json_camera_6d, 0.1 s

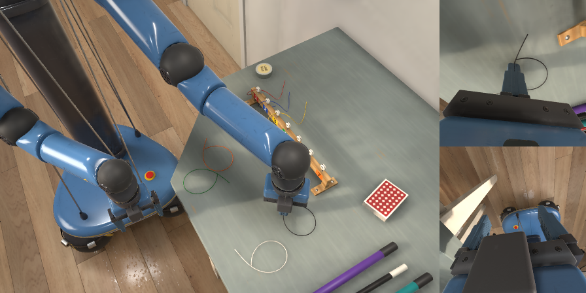R -210 190 1016, 8 56 82, -91 37 -17, 94. L 155 149 919, 9 55 83, 98 12 -18, 0. Camera 1676, -8 -56 -82
{"right": {"position": [-0.210, 0.190, 1.016], "rotation": [0.400, 0.737, -0.545, -0.913, 0.372, -0.166], "gripper": 0.094}, "left": {"position": [0.155, 0.149, 0.919], "rotation": [0.200, -0.829, 0.523, 0.976, 0.122, -0.180], "gripper": 0.000}}

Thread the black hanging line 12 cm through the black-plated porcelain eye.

{"right": {"position": [-0.210, 0.190, 1.016], "rotation": [0.400, 0.737, -0.545, -0.913, 0.373, -0.166], "gripper": 0.094}, "left": {"position": [0.145, 0.118, 0.901], "rotation": [0.410, -0.831, 0.376, 0.902, 0.308, -0.303], "gripper": 0.000}}
